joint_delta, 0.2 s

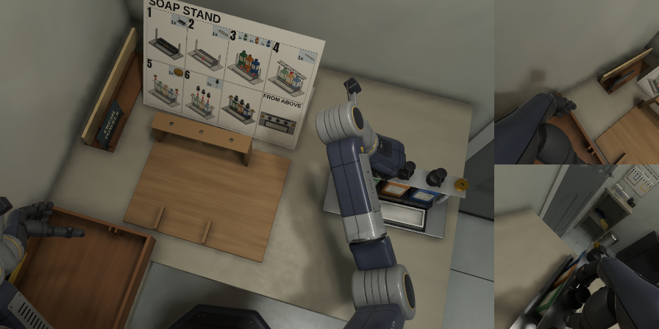R joints 25 46 -46 70 -6 -112 96, 547 -322 152, 0 0 -100, 2 -100 0, 32, tips 14 23 125, 24 69 125, 6 70 125, -10 42 56, -22 42 51. L joints 39 -8 6 134 22 -98 44, 339 303 198, 36 -56 -75, -44 -81 39, 96, tips 15 12 123, 21 -106 124, 4 -106 125, -13 -107 122, -28 -104 102. Torso joints 670. Base. Camera 173 -94 1072, 35 5 -94, 11 -99 -1

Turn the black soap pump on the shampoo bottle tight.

R521488483529500523456515t501493500i500509500m500510500r500497503l500498504 L499500499500499500501500 B500500500
